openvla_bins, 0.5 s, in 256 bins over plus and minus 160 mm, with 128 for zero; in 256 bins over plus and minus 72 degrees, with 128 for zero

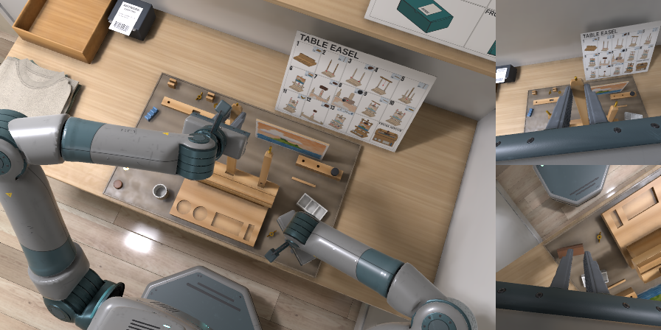R 123 221 1289, 0 28 96, -46 -85 25, 22. L -31 -115 1074, 25 -39 89, 93 35 -11, 25. Camera 1455, 0 -28 -96

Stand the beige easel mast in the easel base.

128 128 128 128 128 128 44 126 133 137 128 128 128 0
